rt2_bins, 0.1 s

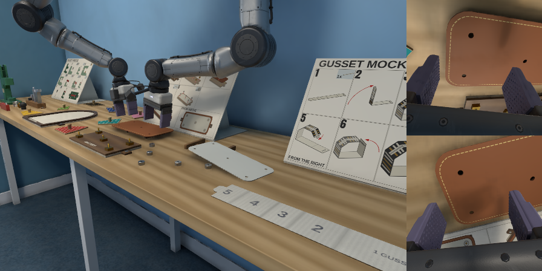R 130 71 61, 8 15 -99, 51 84 17, 82. L 231 238 62, -9 -16 -98, -51 -84 18, 82. Base. Camera -769 -296 275, 94 21 -27, 21 -98 -1

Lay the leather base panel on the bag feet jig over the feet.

0 128 128 124 128 128 128 33 128 128 124 129 128 128 32 128 128 128
